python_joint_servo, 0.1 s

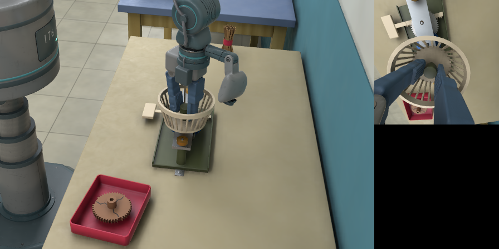R joints 25 54 89 0 36 92, 586 -264 117, 1 0 -100, 88 -47 1, 26. Torso joints 256. Camera 656 -1173 771, -7 80 -60, 99 12 5
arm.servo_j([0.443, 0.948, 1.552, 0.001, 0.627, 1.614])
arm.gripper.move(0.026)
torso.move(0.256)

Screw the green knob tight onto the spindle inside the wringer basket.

arm.servo_j([0.445, 0.950, 1.543, 0.008, 0.645, 1.694])
arm.gripper.move(0.000)
